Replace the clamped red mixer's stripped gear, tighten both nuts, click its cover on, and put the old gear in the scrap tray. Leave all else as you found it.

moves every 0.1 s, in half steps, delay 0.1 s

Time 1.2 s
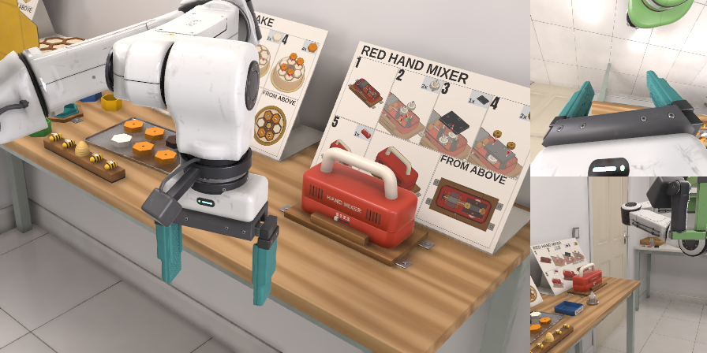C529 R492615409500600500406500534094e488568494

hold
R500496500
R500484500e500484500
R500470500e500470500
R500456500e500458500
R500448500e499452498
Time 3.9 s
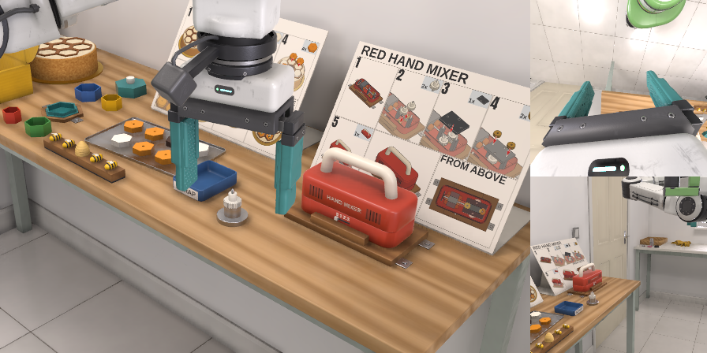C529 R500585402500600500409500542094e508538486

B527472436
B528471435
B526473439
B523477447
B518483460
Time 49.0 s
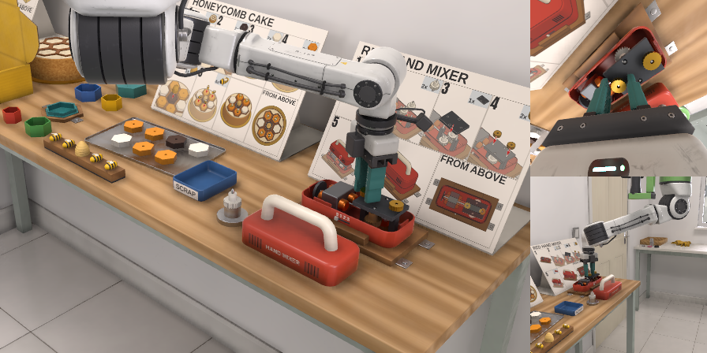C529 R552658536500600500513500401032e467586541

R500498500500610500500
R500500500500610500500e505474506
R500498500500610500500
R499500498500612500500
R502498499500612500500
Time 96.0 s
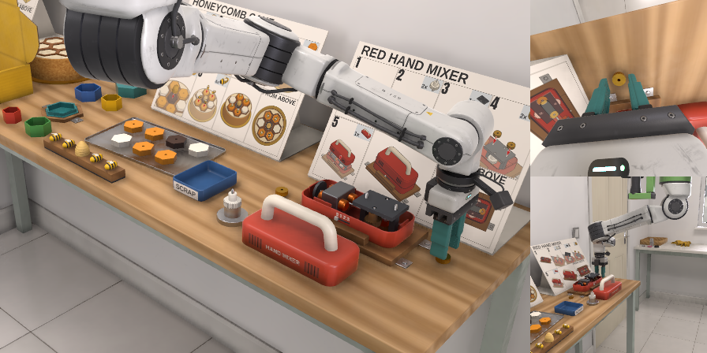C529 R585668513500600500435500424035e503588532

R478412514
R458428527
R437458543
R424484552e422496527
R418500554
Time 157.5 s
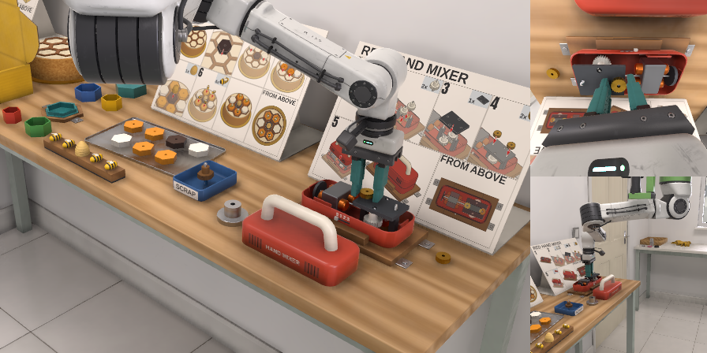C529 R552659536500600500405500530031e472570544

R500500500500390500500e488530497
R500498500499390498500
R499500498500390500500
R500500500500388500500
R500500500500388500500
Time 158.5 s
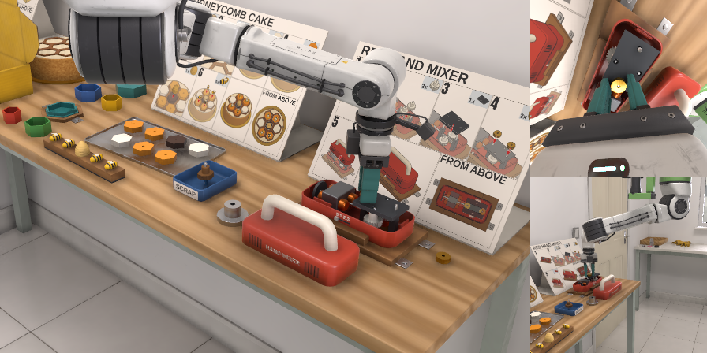C529 R552659536500600500516500401031e468586541

R500500500500390500500
R500500500500390500500
R500500500500390500500
R500500500500390500500e498542484
R500500497500388500500
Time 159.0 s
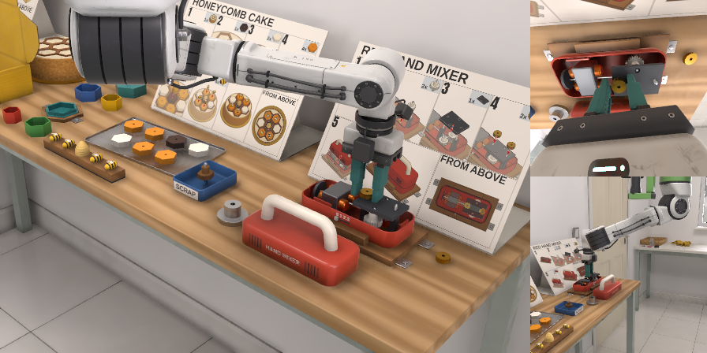C529 R552659536500600500593500462031e466596538

R499500498500388500500
R500498500500390500500
R500498500500390500500
R500500500500396503500
R500500500500434503500
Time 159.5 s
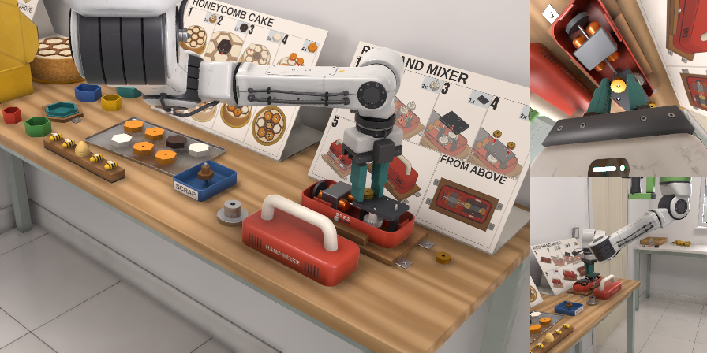C529 R552659536500600500582500558031e466606533

R500500500500476500500
hold
R499500498500500500469
hold
hold
hold
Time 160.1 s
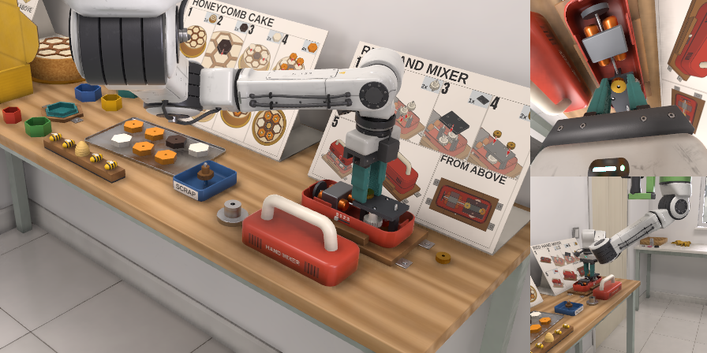C529 R552659536500600500575500567028e467607532

hold
hold
hold
hold
R500500500500546500500
R500500500500592500500
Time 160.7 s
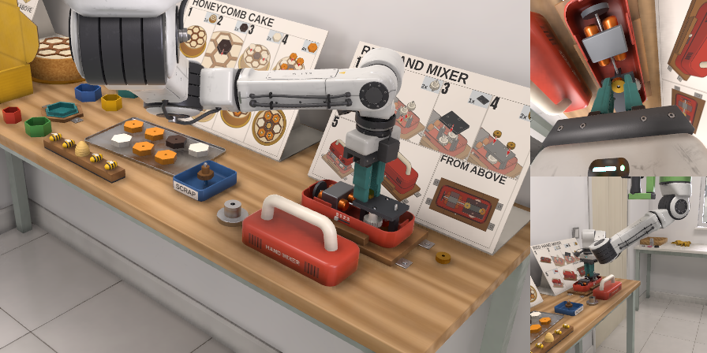C529 R552659536500600500582500557022e467606533

R500500500500610500500
R500500500500610500500
R500500500500610500500
R502500499502610499500e501466514
R502500499502612499500
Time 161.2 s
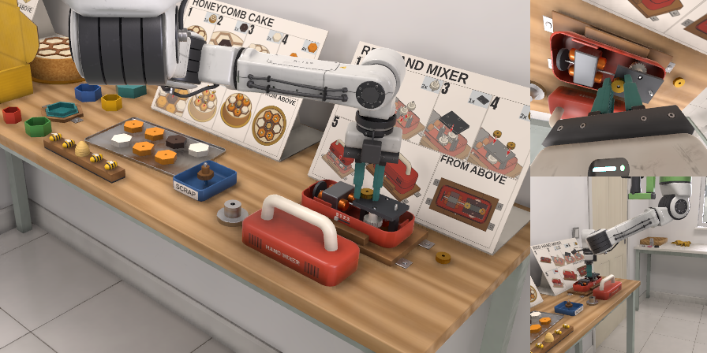C529 R552659536500600500592500460022e467595538

R500500500500612500500
R500500500500610500500
R500500500500610500500
R500500500500612500500e505470509
R500500500500612500500
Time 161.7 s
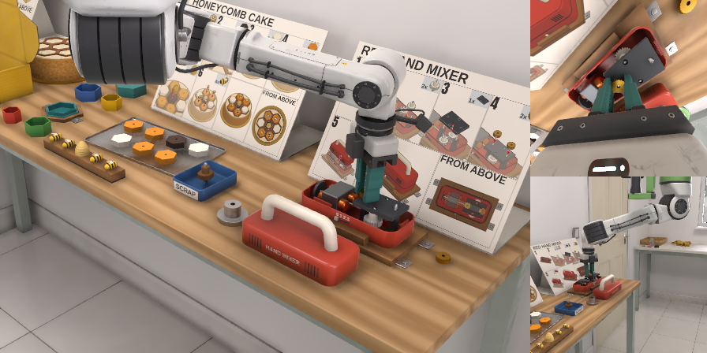C529 R552659536500600500514500401022e468585541

R500500500500610500500
R500500500500610500500
R500500500500612500500
R500500500500612500500
R500500500500610500500e508478504
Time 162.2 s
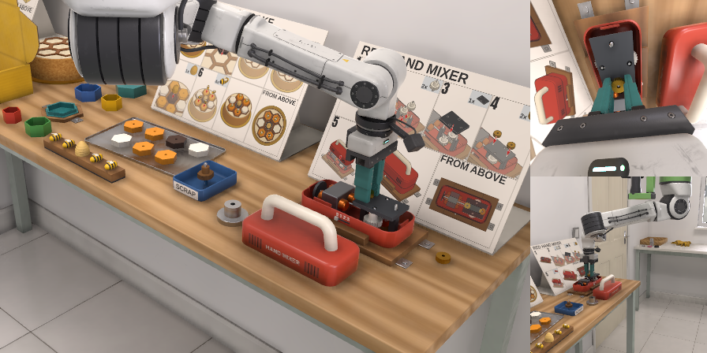C529 R552659536500600500423500437022e470576543

R500500500500610500500
R500500500500610500500
R500500500500612500500
R500500500500612500500
R500500500500612500500
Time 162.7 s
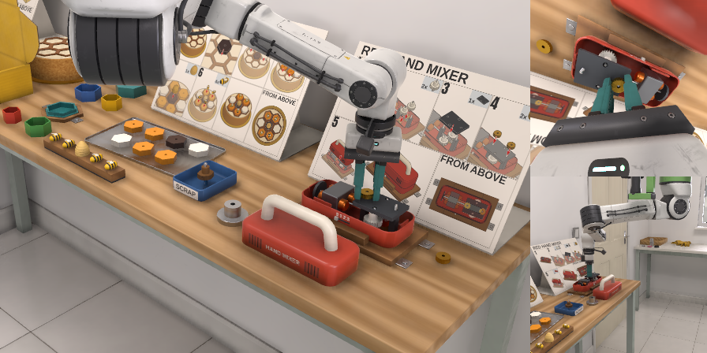C529 R552659536500600500405500532022e472570544

R501500502500612500500e506482501
R502500499500614500500
R502500499502614499500
R500500500502608499500
R500498500500570500500
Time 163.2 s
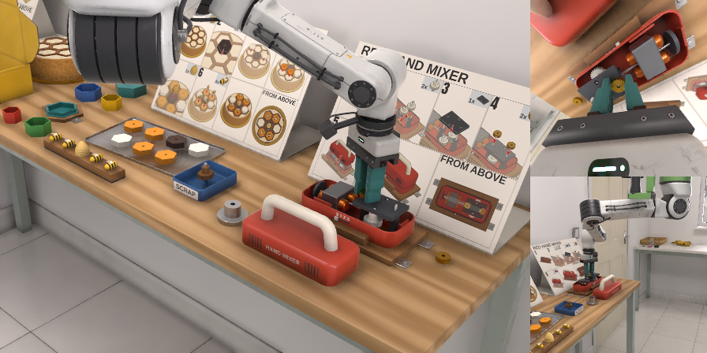C529 R552659536500600500475500597025e474564544

R500498500500528500500
hold
hold
hold
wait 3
R499496498500522500500
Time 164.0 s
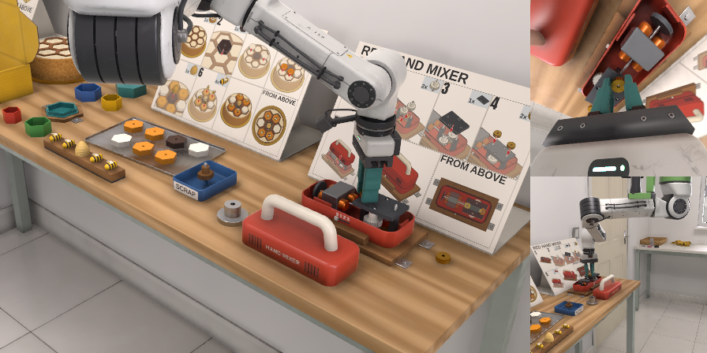C529 R552659536500600500487500599023e475564544

R499496498500542500500
R500496500500534500500
hold
hold
hold
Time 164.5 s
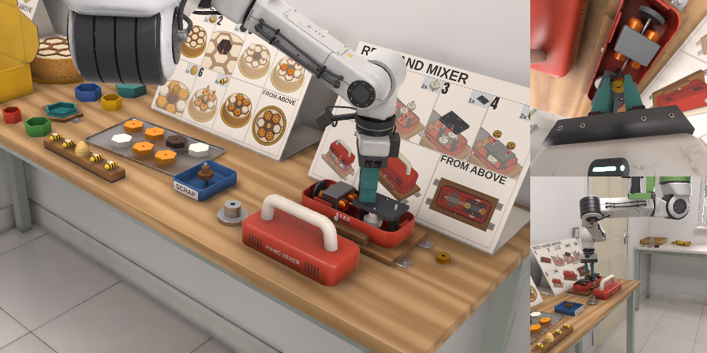C529 R552659536500600500507500600023e475562544

hold
hold
hold
hold
R502496499500502500512
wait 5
R498492501
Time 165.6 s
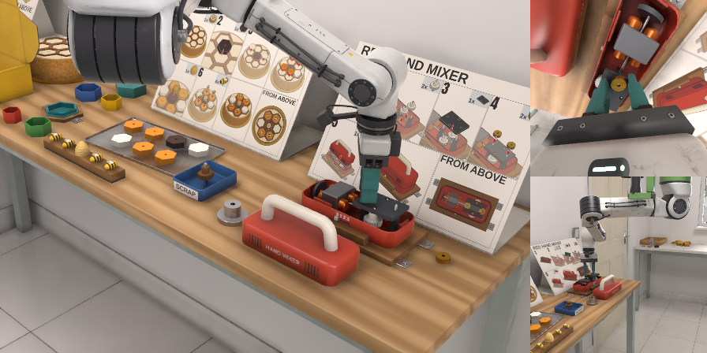C529 R553659536500600500508500600035e475562544

R500480500
R508470494500484500504
R521468484500452500500
R534474476500424500500e526502498
R542488470500406500500e534518494
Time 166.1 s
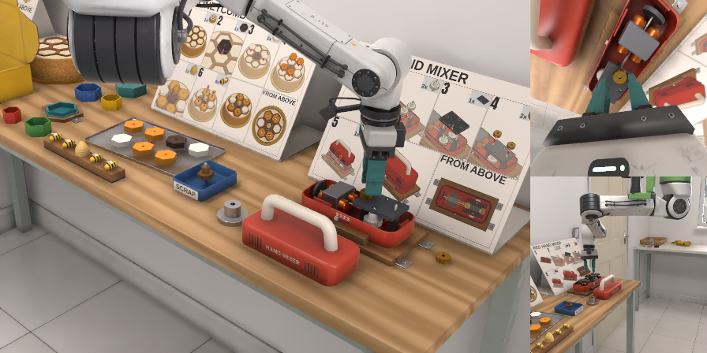C529 R554653534500600500492500600035e476559544

R547498466498396501500
R549500465498392501500
R549502465500392500500
R547502466500392500500
R547500466500392500500
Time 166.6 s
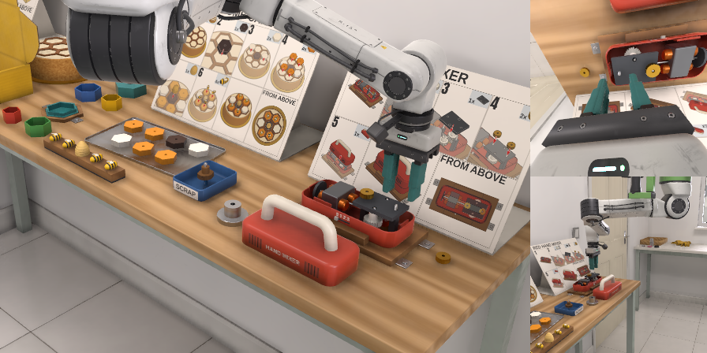C529 R567652526500600500415500553039e487564542

R549500465500392500500
R547502466500392500500
R547506466500392500500
R544524469500400500500
R536548475502418499500e537552476
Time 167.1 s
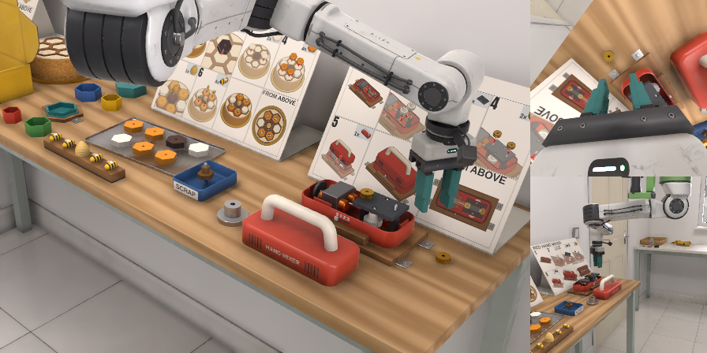C529 R580653516500600500414499450039e502572536

R522562483502446499500
R511558491500474500500
R503540498
R500520500
hold
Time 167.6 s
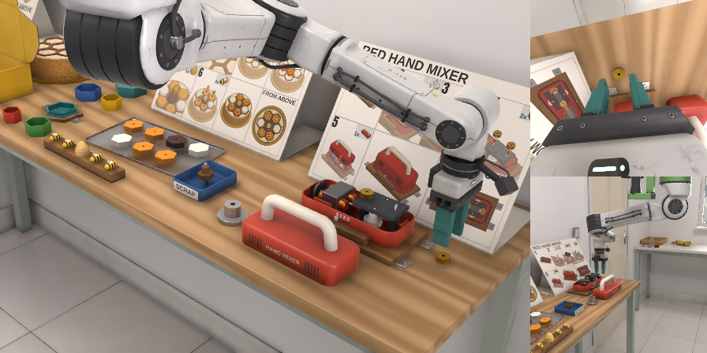C529 R585666513499600500435499424039e506581532

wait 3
R498500501
hold
hold
R499500498
hold
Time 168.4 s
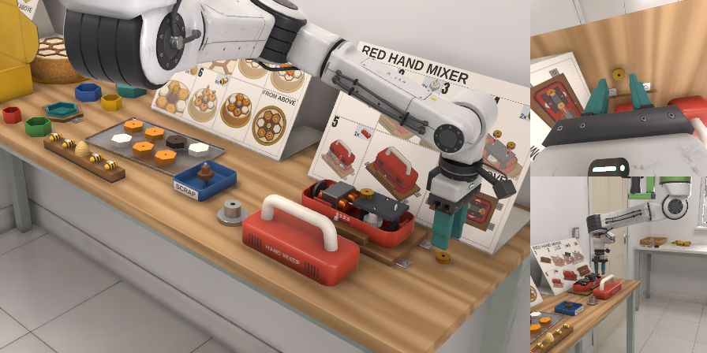C529 R585667513500600500435500424039e505581532

hold
hold
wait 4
R500520500
R500542500
R502548499
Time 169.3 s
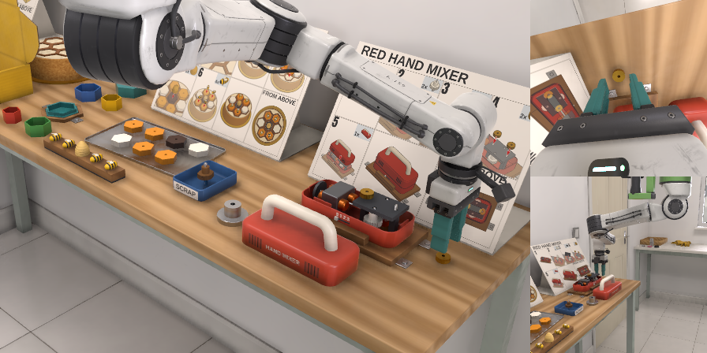C529 R585671513500600500435500424039e506584531

R500540500
R500524500
hold
hold
R500498500500500500462
hold
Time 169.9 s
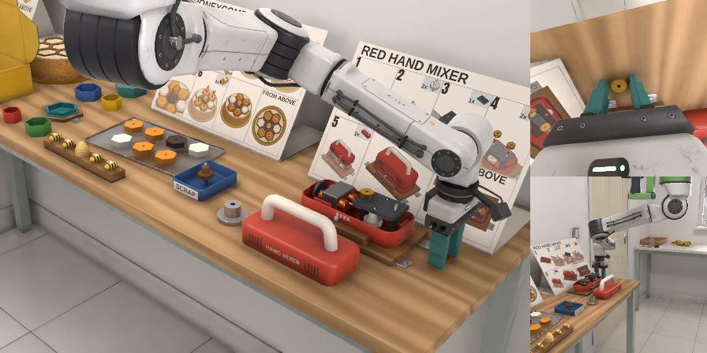C529 R585677513499600500435500424039e507587530

hold
hold
hold
hold
hold
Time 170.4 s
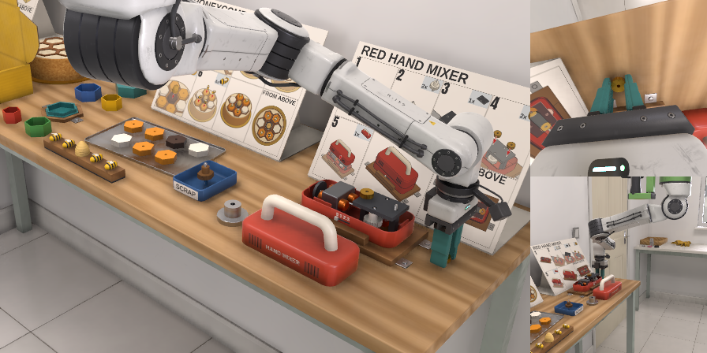C529 R585677513499600500435500424024e507587530

hold
R500474500500482500500
R500444500500464500500
R500418500500448500500
R496408501500434500500
R489418506500418500500
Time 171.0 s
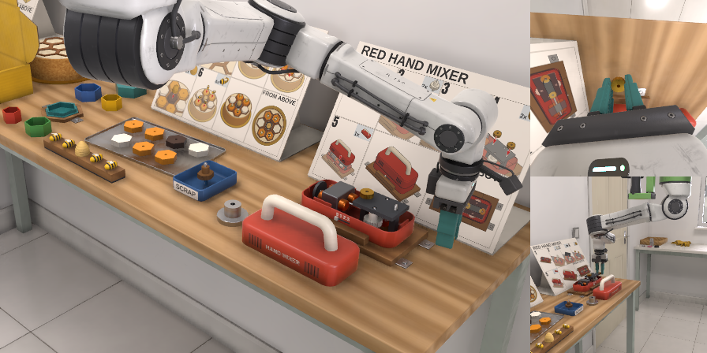C529 R585662513500600500467500406024e504580533

R483438511500406500500
R475462514498400501500
R472476516500398500500
R471488518500398500500e465518510
R471492518500398500500e463522508
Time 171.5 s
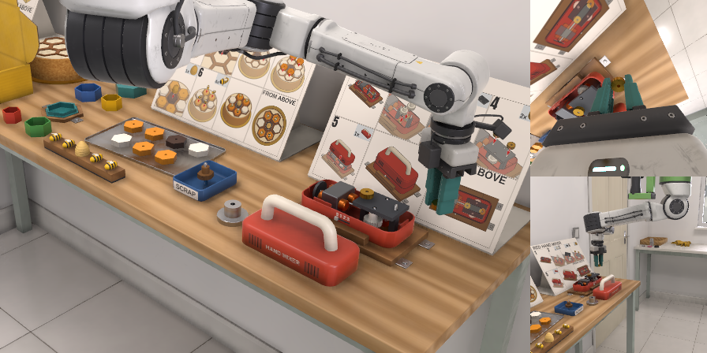C529 R578652517500600500553500415024e495579537

R469496519498398501500e466524506
R468498520500398500500
R466500519500398500500
R469498519500398500500
R469498519498398501500
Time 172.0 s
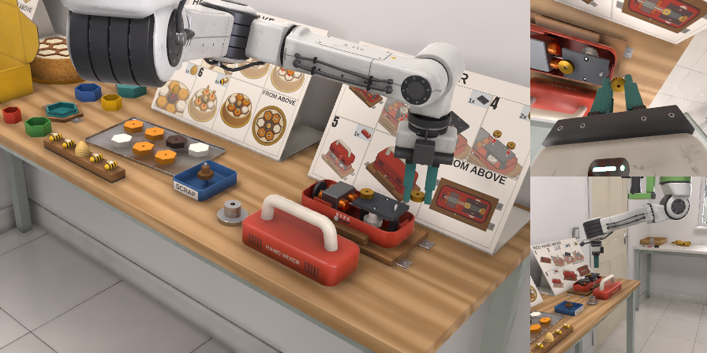C529 R570651522501600500600499494024e485586539

R469500519498402501500
R472508516501416502500
R481514512501436502500
R489516506500464500500
R497514502500488500500
